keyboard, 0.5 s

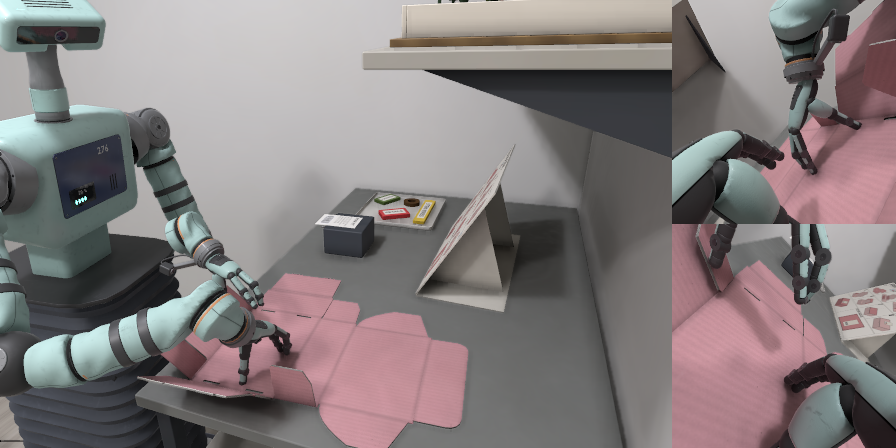R -151 565 703, 3 100 2, 61 -4 79, 81, tips 13 -10 103, 17 89 104, 3 91 105. L -205 512 815, 35 89 -28, -71 45 55, 81, tips 15 9 104, 18 -89 104, 3 -90 105. Base. Camera 578, -1 39 92, 100 3 0

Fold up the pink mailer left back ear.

R> x8 middle 0 -1 0 L> d39 r8 w31 i12 e5 j14 x1 thumb -2 1 0
